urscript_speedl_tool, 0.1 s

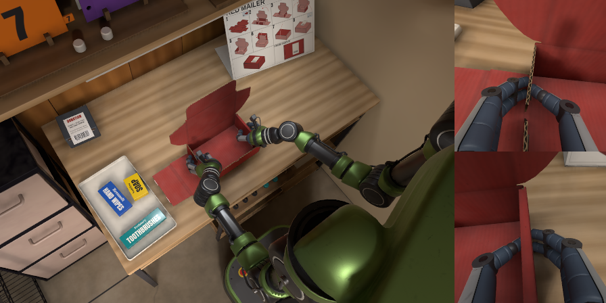R 162 1246 675, -40 71 58, 81 -2 59, 3, tips 0 -12 142, 12 8 144, -12 8 143. L -28 1243 543, -46 64 61, 79 -1 62, 0, tips 0 5 143, 12 -8 147, -12 -9 147. Base. Camera 2094, 7 90 42, 100 -8 0

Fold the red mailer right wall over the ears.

speedl(in_tool([0.003, -0.007, -0.011, -0.12, -0.04, -0.16]), a=5) # right
rq_move(254) # right
set_thumb([0.000, 0.000, 0.000]) # right
set_index([0.000, 0.000, 0.000]) # right
set_middle([0.000, 0.000, 0.000]) # right
speedl(in_tool([0.002, 0.022, 0.000, 0.00, 0.00, 0.00]), a=5) # left
rq_move(255) # left
set_thumb([0.000, 0.039, 0.020]) # left
set_index([0.000, -0.038, 0.025]) # left
set_middle([0.000, -0.038, 0.027]) # left
set_base([0.000, 0.000, 0.00])
